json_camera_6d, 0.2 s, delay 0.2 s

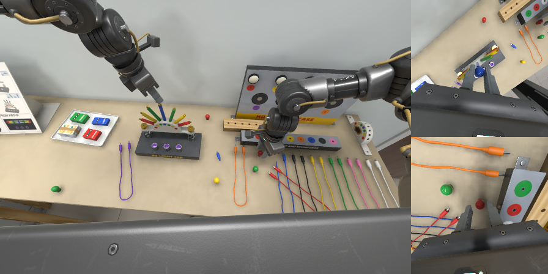R 233 59 675, 0 53 85, -27 -81 52, 34. L -155 -128 518, 22 38 90, 58 69 -43, 21. Base. Camera 638, 0 -54 -84
{"right": {"position": [0.233, 0.059, 0.675], "rotation": [-0.964, 0.227, -0.140, -0.266, -0.814, 0.516], "gripper": 0.034}, "left": {"position": [-0.155, -0.128, 0.518], "rotation": [0.781, -0.620, 0.069, 0.584, 0.688, -0.432], "gripper": 0.021}, "base": [0.000, 0.000, 0.000]}

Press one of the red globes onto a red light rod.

{"right": {"position": [0.233, 0.067, 0.689], "rotation": [-0.964, 0.224, -0.144, -0.266, -0.814, 0.516], "gripper": 0.000}, "left": {"position": [-0.154, -0.121, 0.530], "rotation": [0.781, -0.621, 0.067, 0.584, 0.687, -0.432], "gripper": 0.000}, "base": [0.000, 0.000, 0.000]}
